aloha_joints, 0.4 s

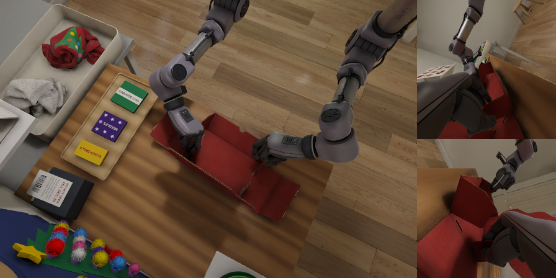R joints -4 -1 103 52 -67 -106, 469 -115 38, 59 18 -78, 0 97 23, 0, tips 12 40 123, 21 53 125, 5 54 126, -12 43 56, -28 40 51. L joints -13 -5 119 45 -81 -100, 388 102 72, 49 -20 -85, 6 98 -19, 26, tips 15 -26 124, 22 -67 125, 5 -67 125, -11 -40 66, -27 -38 59. Torso joints 630. Base. Camera 656 105 890, -27 -20 -94, -53 85 -3
[-0.221, -0.093, 2.081, 0.787, -1.421, -1.740, 0.27, 0.015, -0.026, 0.124, 0.022, -0.067, 0.125, 0.005, -0.067, 0.125, -0.011, -0.040, 0.066, -0.027, -0.038, 0.059, -0.067, -0.022, 1.793, 0.900, -1.167, -1.849, 0.00, 0.012, 0.040, 0.123, 0.021, 0.053, 0.125, 0.005, 0.054, 0.126, -0.012, 0.043, 0.056, -0.028, 0.040, 0.051, 0.630, 0.000, 0.000, 0.000]

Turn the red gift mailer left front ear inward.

[-0.222, -0.098, 2.087, 0.781, -1.426, -1.739, 0.28, 0.014, -0.026, 0.124, 0.022, -0.068, 0.125, 0.005, -0.068, 0.124, -0.011, -0.040, 0.067, -0.027, -0.038, 0.060, -0.063, -0.021, 1.781, 0.899, -1.167, -1.851, 0.00, 0.016, 0.049, 0.120, 0.021, 0.048, 0.123, 0.005, 0.046, 0.122, -0.012, 0.043, 0.056, -0.027, 0.040, 0.051, 0.630, 0.000, 0.000, 0.000]
